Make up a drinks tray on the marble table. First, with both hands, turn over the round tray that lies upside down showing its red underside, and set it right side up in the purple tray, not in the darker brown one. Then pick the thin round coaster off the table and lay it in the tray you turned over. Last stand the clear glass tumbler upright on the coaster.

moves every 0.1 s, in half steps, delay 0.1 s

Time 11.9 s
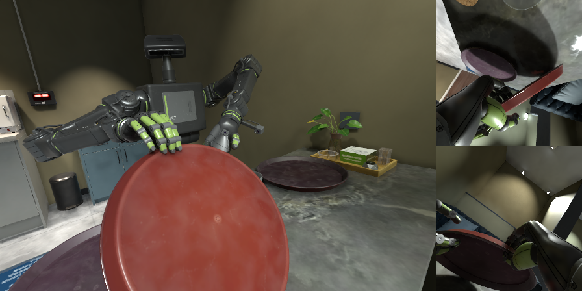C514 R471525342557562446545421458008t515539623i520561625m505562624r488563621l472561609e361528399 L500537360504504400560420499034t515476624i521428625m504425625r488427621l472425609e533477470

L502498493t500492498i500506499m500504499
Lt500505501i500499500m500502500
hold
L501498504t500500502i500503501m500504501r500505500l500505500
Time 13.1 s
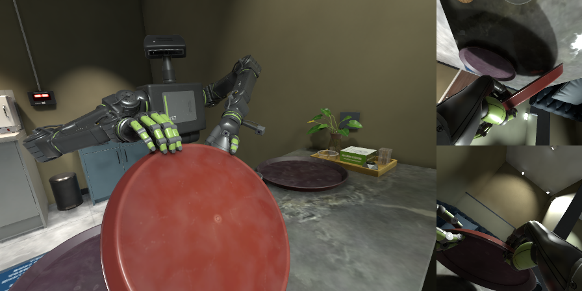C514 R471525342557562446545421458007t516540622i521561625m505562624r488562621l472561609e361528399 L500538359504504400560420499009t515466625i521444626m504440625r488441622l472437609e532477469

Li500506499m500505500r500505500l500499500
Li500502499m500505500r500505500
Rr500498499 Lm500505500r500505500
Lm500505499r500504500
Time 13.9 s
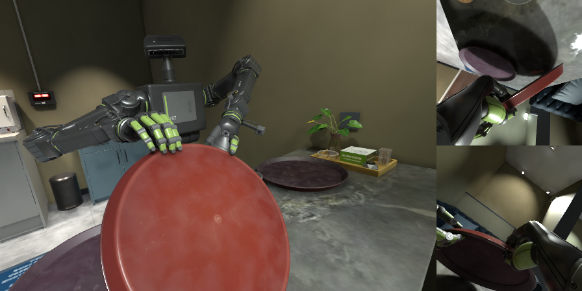C514 R471525342557562446545421458007t516540622i520561625m505562624r488562620l472561609e361528399 L500538359503504400560420499002t515464625i521448626m504446625r487447622l472437610e532477469

Li499513494m501506497r501505498l501503499
Ll500502500
Ll500501500
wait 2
R501486504503500503500t500511496 L500486503500500503500
R501472504 L501472504504500505500
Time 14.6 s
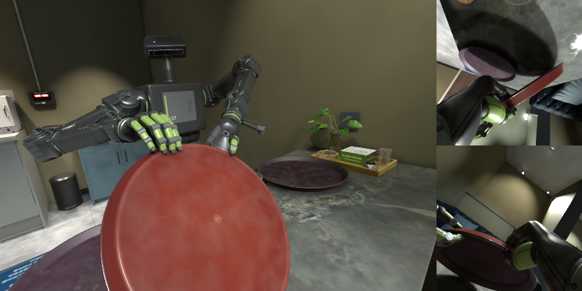C514 R471524342557562446546422458007t516540622i520561625m505562624r488562620l472561609e361527399 L500537359503505400560420498002t515464625i520448625m505446625r487447622l472437609e531476469

R501456507501500504500 L498456510506500508500
R498442510502500506500 L493444514508498509500
R493420514506498508500t499508497i500489496m500496498 L482424525513496515500
R487406519510496512500t499507498m500496498r500501501 L471410534521494522500e455418527
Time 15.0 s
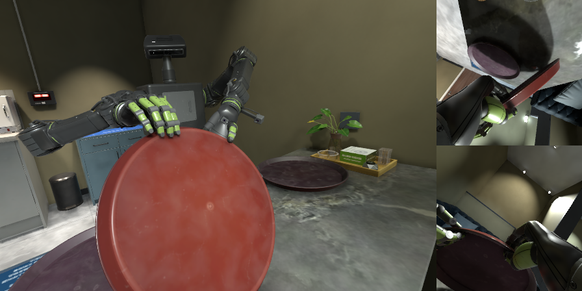C514 R471512343555566448549425456001t516544621i520559624m505560624r488560620l472561609e361520396 L498526362504514401566426492003t516465625i520448625m505446625r488448622l473438609e525463472

R481406521510492515500i500490497l501499500 L464412538523492525500e459430529
R480416520510490515500t500508498 L458424538522492526500m500505498l500501500e468448527
R482432513511488517500t500509497r500499500 L457438536520490527500e475462523
R486444512511486517500t500510497i500491497m500497500r500499500l500499500 L459450532522488529500e481472518
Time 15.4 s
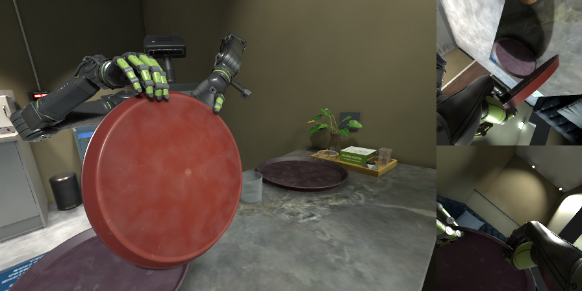C514 R466495347549576457560435454001t516543622i521558624m505559623r488561621l473560609e362509394 L490510370506533406580442485003t516465625i520448625m505447625r488448622l473439609e518450479

R488454510511486517500i500490496m500496499l500498500 L461460528522486529500e489480512
R491462508510486518500 L461466525519486529500e496488508
R492474506510486518500t501511496i499489496m500495498r500499500l500498500 L462474524517486530500e502496506
R494484505510486518500 L466484521517486530500t502475490m500503499l500501500e507504502
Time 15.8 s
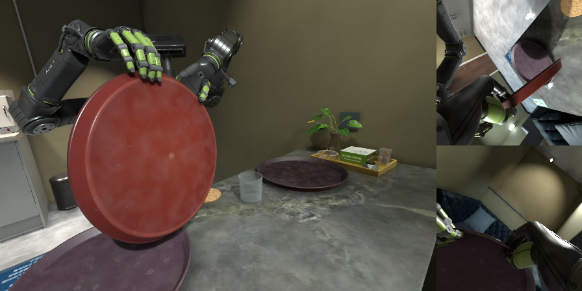C514 R463488349542585469573448456001t515543622i522558624m505559624r488561621l473558609e367504391 L482504375507549413592463486002t516465625i520448625m505447625r487447622l473438609e517446482

R497492503508484519500 L467492520516484528500e504504499
R501498502508484519500 L469498516514484530500e503504497
R503508500510484521500 L469506513513484531500e505508493
R506516500509484524500 L472514513511484532500e511514491
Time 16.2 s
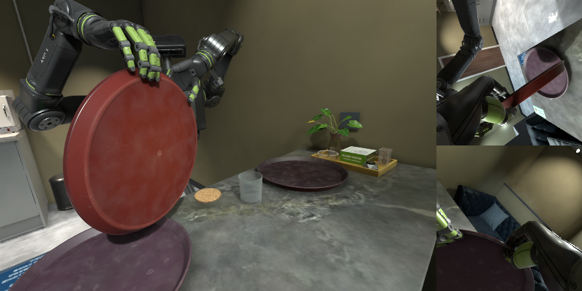C514 R463489349532593481585463463001t515543623i521558625m504559624r488560621l473557609e374501388 L474505379505561421599484495001t515465625i520449625m505448625r487447622l473437610e518447482

R508524501509482526500 L475522511511482532500
R510530499510482528500 L476528509511482532500m500501499r501506497l500504499
R512536498510484531500 L477534506510484534500
R514544498509484532500 L478540502507482533500
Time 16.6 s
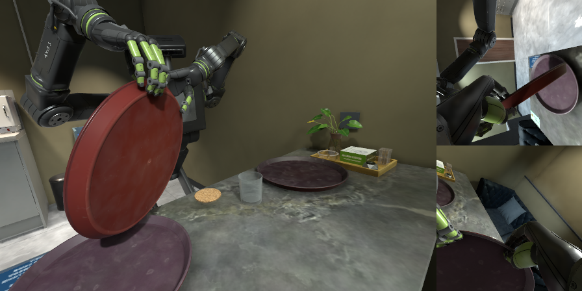C514 R464498348513599492595485473001t515543623i521557625m504559624r488560621l473557609e384499385 L468512380500568427599508507001t515465625i520450625m504448624r488447622l473437609e522452480

R516550497507482530500 L480546501507482533500
R516556497506482532500 L482550500507482533500t503475490i500511496m500500501r501505498
R519562497506482532500 L483554499504480533500
R520564496503482531500 L483558496504480533500
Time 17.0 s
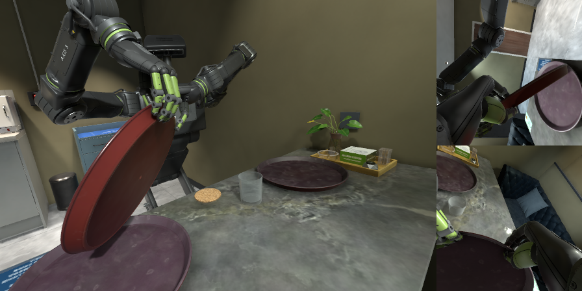C514 R467511347490599498599510487000t515543623i521557625m504559624r488560621l473557609e396498384 L463523380494572430593530523001t515465625i522450625m504448625r488447622l473436609e532467474

R520572496503482531500t502512495m500494497r500499500 L484564493503482534500
R520576496502482530500e554508502 L484570490501482533500
R522582495500480531500e555510506 L487576488500482531500
R520582493499480530500e560516507 L488576486497480531500
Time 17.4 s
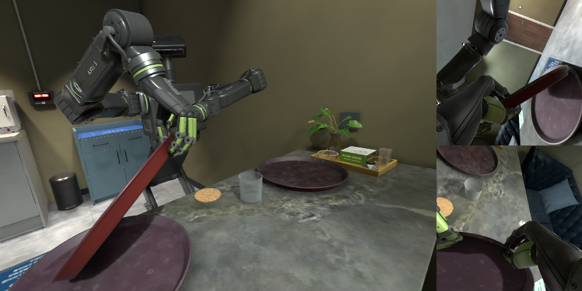C514 R471529345467594497594533501000t515543622i521557625m504559624r488559621l473557609e408500384 L460539377487571431579550536001t515465625i522450625m504448625r488448622l473437609e539498469

R520582496498482525500e553522507 L493574488498482528500
R517574499497486521500e546520508 L494570492497486524500
R513562500497488518500 L492560494495488519500t504474490l498503499
R511552501499490514500 L493552495496490514500
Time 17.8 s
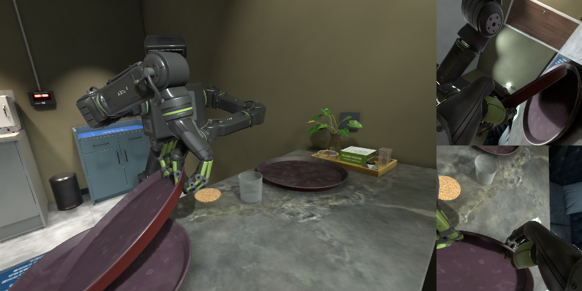C514 R475547343452587491587548512000t516543622i521558625m504559624r488559621l473557609e419505385 L458554374483568428564563544001t515465625i522450625m504448625r488448622l473438609e536530472

R508536504499492508500 L496536498498494510500
R504518505 L496520501498496504500
R501510504498498501500 L497512503498496501500
R501508504 L497512503500498503500
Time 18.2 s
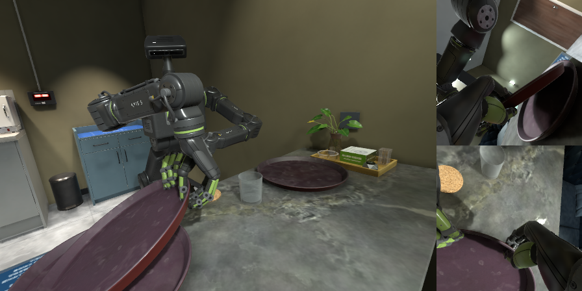C514 R476553343449585489584552515000t516543622i521558625m504559624r488559621l473557609e422507386 L458560373483566427559566546002t515465625i522449625m504448625r488448622l472439609e532540475

R501508504498498501500 L497512503500498503500
R503508503 L497510503t505474490i497512495r500503498l500501500
R503504503 L498506501
R500498503500500500500
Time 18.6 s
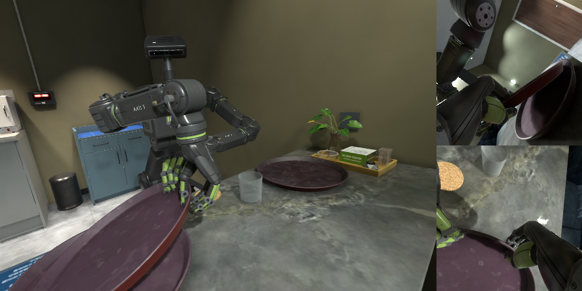C514 R476555343448585488583553516000t516543622i521558625m504559624r488559621l473557609e422508386 L457562373482566427558567546002t515465625i520449626m504447625r488448621l472439609e531543476

R500496503
hold
Rt502510497i499490496m500494498 L498498501500498500500t504480493i500510496r500502499
R500496503499500498500t502507497i499491497m500495498 L496496498t501493498i500503499m500501500r500501500
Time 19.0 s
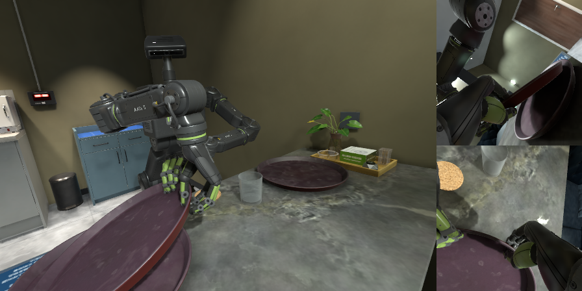C514 R476555343448584488583554516000t516543622i521558625m504559624r488559621l473557609e423508386 L457562373482566427558567546002t515465625i520449626m504447625r488448621l472439609e531543476

Rt502506498i499492497 L494492500t500501500i500499500m500499500r500499500l500499500
Rt501506498m500496498 L498482510t500503500i499496500m500496500r500497500l500496500
Rt501505499i500493498m500497499 L502472524t501499500i500499500m500499500r500499500l500499500
Ri500494498 L508458540t501501500i500498500m500497500r500498500l500498500
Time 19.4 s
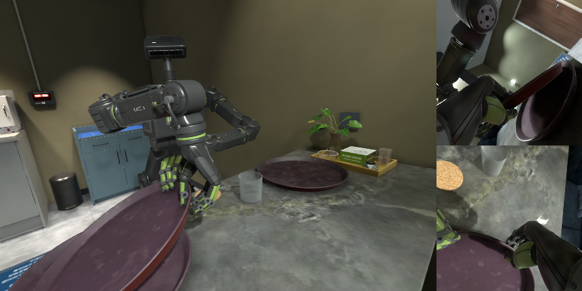C514 R476556343448585488583553516001t515542623i521558625m504559625r488559621l473557609e422508386 L457559375482566427557567547008t514469625i519447626m504445625r487445622l472436609e532542476

R501498504t502504499 L513446552t501504499i500493500m500493500r500495500l500494500
R498512504502500496500 L523440559t500516499i500482500m500481500r500483500l500485501
R495532504502500490500 L540440557t500522499i500478500m500477500r500478500l499477501
R488552502504498486500t501503499 L562444552t500516500i501480500l500484500
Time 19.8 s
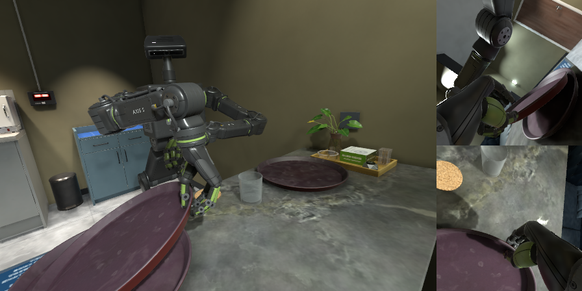C514 R476559343451586488585550516002t516543623i521559625m504560625r488559621l473557609e420511386 L463547387483566427557567547036t515481625i520431626m504429625r487431622l472421610e544534482

R484564500506498482500 L580448548t500507500i501487500m500489500r500488500l500494499
R482560500506500476500r500501500 L585452549t500501500r500493500
R482548500507500474500 L587458550
R482530500505500481500 L586464556
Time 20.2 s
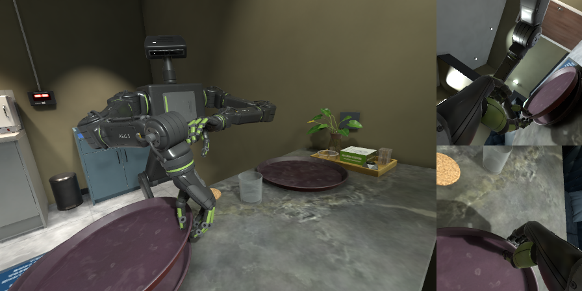C514 R473572343465594492592535518001t516542623i521558625m504558624r488560621l473557609e410520385 L481537397483566427557567547055t515488625i521419626m504418625r487418622l472415609e558522497

R482518500502500490500t500505498l500499500 L586470561500498500500
R483516501502500496500 L587478566500496500500
R486520502 L586486569500496500500
R493516501500500497500 L582492570
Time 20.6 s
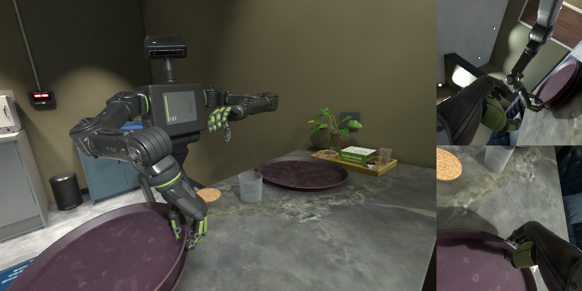C514 R470577343470595493593531519001t516542623i521558625m504558624r488560621l472556609e406523386 L500532411484565426556567548055t515488625i521419626m504418625r487418622l472415609e566513519

R498510501 L580496571500496500500
R500508503502500499500 L580494571500496500500
R501510502t500503499i500495499 L582494572500496500500
Rt500501500i500499500m500499500 L579494572500496500500
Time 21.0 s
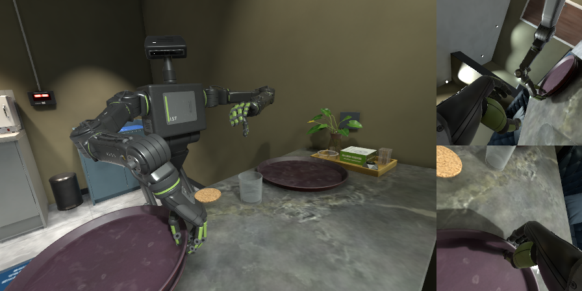C514 R470579343471596494594529519001t516541623i521557625m504558624r488560621l472556609e406524386 L519531426487565425555568549055t515488625i521419626m504418625r487418622l472415609e566505543

R498504501t500500499i500503500m500502500r500501500l500501500 L580496571500496500500
Rt500498499i500505500m500504500r500504500l500504500 L581496568502496499500
R497502503t500496500i500507501m500506500r500506500l500506500 L575498565503496500500
Rt500487501i500513501m500509501r500507501l500509500 L562498552
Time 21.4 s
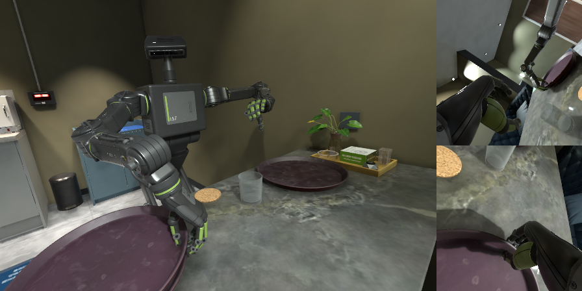C514 R470579343471596494594529519005t516539623i521558624m504560624r488563621l472560609e406524386 L536530441489565425553568551055t515488625i521419626m504418625r487418622l472415609e560500562

Rt499488501i500515501m500509501r500504501l500509500 L546498539502498499500
R498502501t499491501i500515502m500509502l500508500 L528500524
Ri500508501m500508502 L515500511
Ri500497501m500501501l500502500
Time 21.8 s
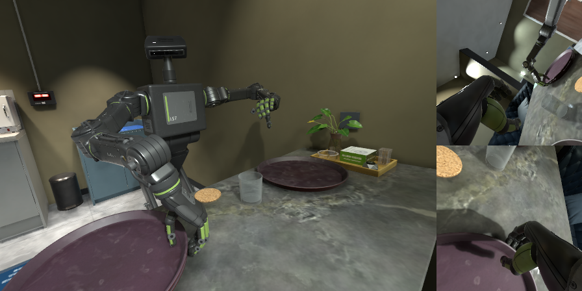C514 R470580343471595494594530519030t515527624i521574626m504571626r488567622l472569609e406525386 L544531447490565425553567552055t515488625i521419626m504418625r487418622l472415609e558501568

Ri500494500m500497500
L497498503500500500500
hold
hold
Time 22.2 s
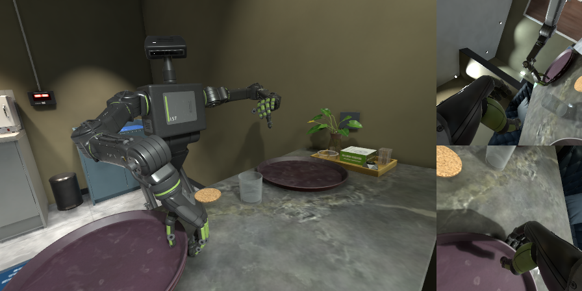C514 R470580343471595494594530519026t515527624i521568626m504568626r488567622l472570609e406525386 L544531447490566425553567552055t515488625i521419626m504418625r487418622l472415609e557501568

hold
R499498498 L497498500
L496498498
hold
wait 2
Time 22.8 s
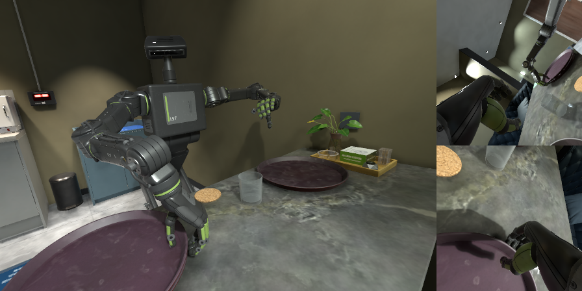C514 R470580342471596494594530519026t515527624i521568626m504568626r488567622l472570609e407524386 L544531447490566425553567552055t515488625i521419626m504418625r487418622l472415609e558501568

R497494500e500488500 L498494501e502498499
R497484500e500478500 L498482501e502486499
R498468501e500468500 L498470501e502470499
R497458503e500462500 L497456500e500462500
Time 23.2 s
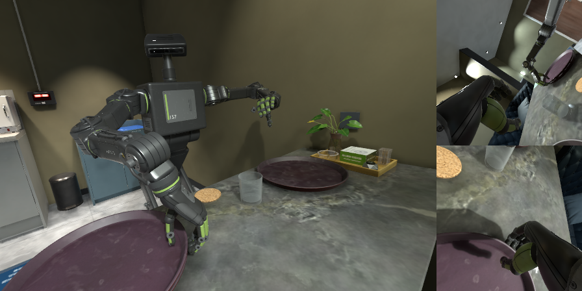C514 R470576342471596494594530519027t515527624i521569626m504568626r488567622l472570609e406520386 L544527447490566425553567552055t515488625i521419626m504418625r487418622l472415609e558498568

R496446501i500498499e500456500 L496446501e500458500
R498446501i500499500e502454499 L497446503e500454500
R498456501e503458500 L498454501e500458500
R498460501e503460500 L498458501e502460499
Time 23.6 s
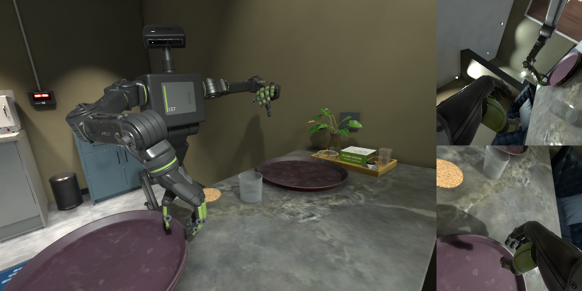C514 R470566342471596494594530519026t515527624i521567626m504568626r488567622l472570609e406510386 L543516447490566425553567552055t515488625i521419626m504418625r487418622l472415609e557489568

R498458501e503460500 L498460501e502458499
R498456501e503458500 L498456501e502458499
R498456501e503458500 L498456501e502458499
R498458501e503460500 L498458501e502458499
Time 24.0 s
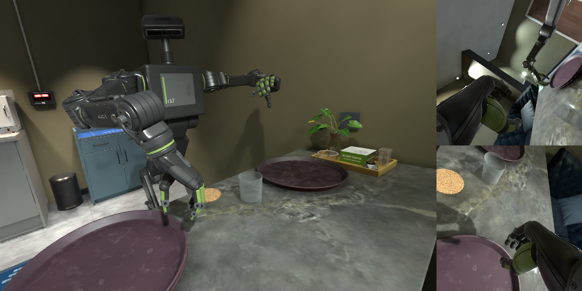C514 R470556342471596494594530519026t515527624i521567626m504568626r488567622l472570609e406501386 L544507447490566425553567552055t515488625i521419626m504418625r487418622l472415609e557479568

R498468501e504464502 L496468501e502460496
R498482501e504476502 L496482501e502472496
L498494501
hold
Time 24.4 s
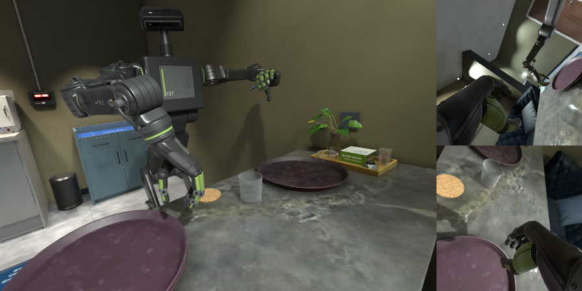C514 R470552342471596494594530519026t515527624i521567626m504568626r488567622l472570609e406496386 L544503447490566425553567552055t515488625i521419626m504418625r487418622l472415609e558474568

hold
hold
R498496504t500499500i500501500r500501500l500501500
R501498517499504498500t500492500i500508500m500507500r500509500l500508500
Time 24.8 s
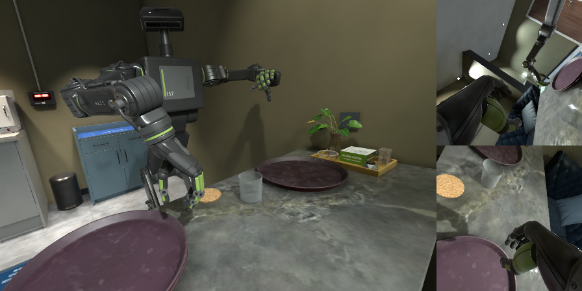C514 R470552343471596494594530519026t515526624i521567626m504568626r488568622l472570609e406496386 L544503447490566425553567552055t515488625i521419626m504418625r487418622l472415609e558474568

R507500533500512497500
R514506557502522496500r500506500
R520512577502528496500t500497500m500503500r500502500l500502500
R524516587502532496500
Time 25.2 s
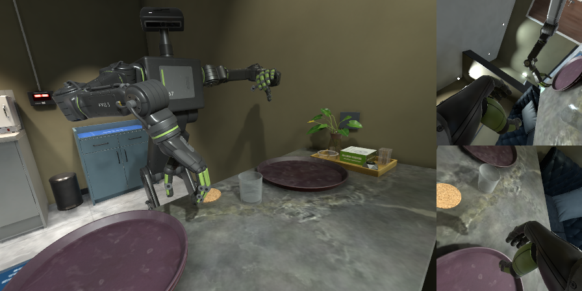C514 R474554354472596499596528505041t515519624i521575626m504575626r488576622l472578609e399499387 L544503447490566425553567552055t515488625i521419626m504418625r487418622l472415609e558474568

R526516590503534495500
R526518593503536495500
R525518592503536495500i500501500
R525516592503534495500
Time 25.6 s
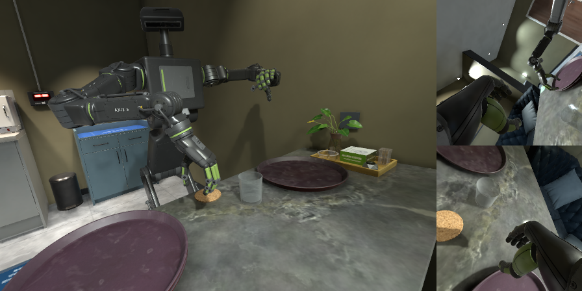C514 R480558375476597507595525480043t515518624i521575626m504576626r488576622l472578609e395504389 L544503447490566425553567552055t515488625i521419626m504418625r487418622l472415609e558474568

R526516593503534495500e505520509
R526516593502536493500
R525516592503536495500t500499500r500501500l500501500
R523520590503534495500
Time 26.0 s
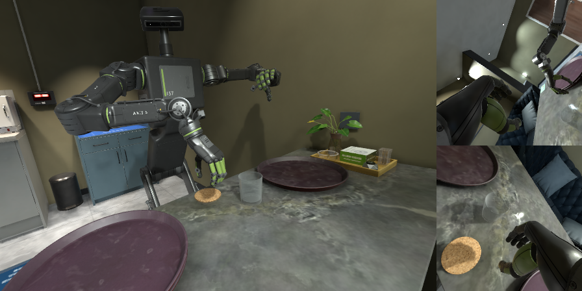C514 R486562395483597515587522456043t515518624i521576626m504576626r488576622l472578609e397510391 L544503447490566425553567552055t515488625i521419626m504418625r487418622l472415609e558473568

R523526583503532495500
R516544562503524497500
R510558536504512502500
R503556516504504502500
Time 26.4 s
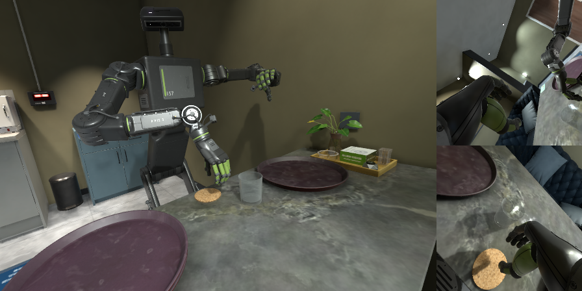C514 R491572409487597520578522442044t515517624i521576626m504576626r488577622l472579609e403519396 L544503447490566425553567552055t515488625i521419626m504418625r487418622l472415609e558473567

R498544504501502502500
R497528500501500502500
R499514498
R497506500e502496496
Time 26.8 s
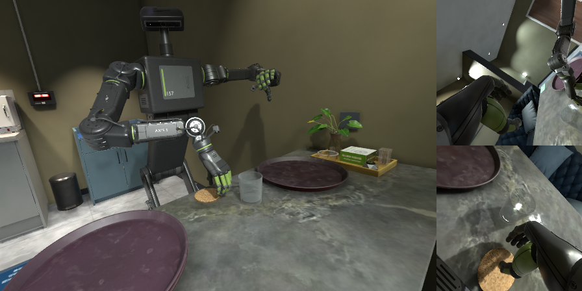C514 R491579409486597521578524442044t515517624i521576626m504576626r488577622l472579609e404522398 L544503447490566425553567552055t515488625i521419626m504418625r487418622l472415609e558473567

hold
hold
hold
hold
R499508498
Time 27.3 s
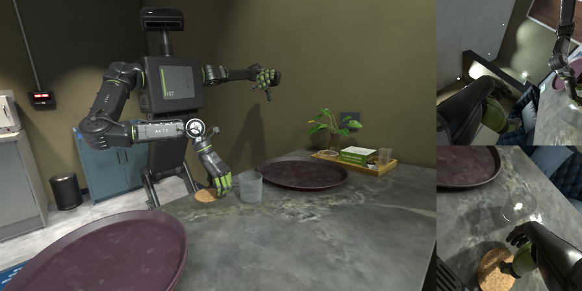C514 R491580409486597521578524442044t515517624i521576626m504576626r488577622l472579609e404521398 L544503447490566425553567552055t515488625i521419626m504418625r487418622l472415609e558474568

R499518498
R499520498
R497516497
R497514497
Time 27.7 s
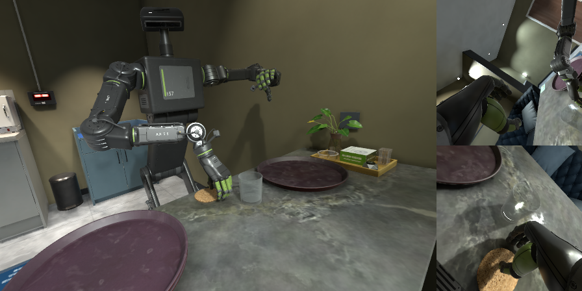C514 R491584409486597521578524442044t515517624i521576626m504576626r488577622l472579609e404523399 L544503447490566425553567552055t515488625i521419626m504418625r487418622l472415609e558474568

R497510500
R494504505m500501500
R486504509m500502500
R480504514
